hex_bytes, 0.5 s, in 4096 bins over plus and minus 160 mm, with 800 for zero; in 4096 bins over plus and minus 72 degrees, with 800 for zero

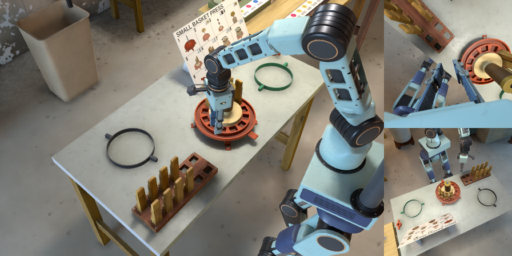R 76 953 836, 1 100 1, -30 -1 95, 30. Base. Camera 1176, 0 76 65, 100 1 0

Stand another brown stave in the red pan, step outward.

D0441A998802807522C7D800800800
